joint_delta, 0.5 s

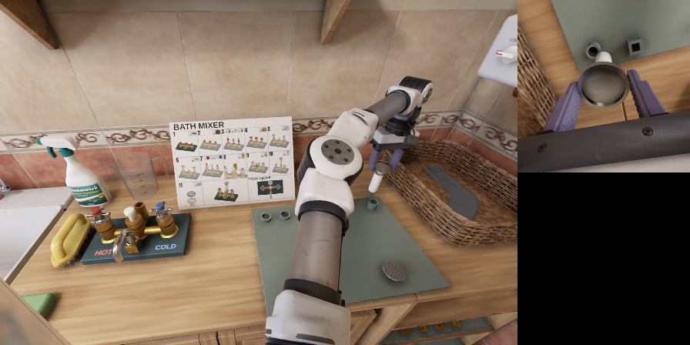R joints -19 106 98 43 73 96 -58, 921 -30 1069, 0 0 -100, -56 83 0, 56. Torso joints 667. Base. Head 28 37. Camera 247 40 1473, 70 37 -61, 47 -88 0

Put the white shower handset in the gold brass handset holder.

R276546451738464490481490 B500500500 E500500
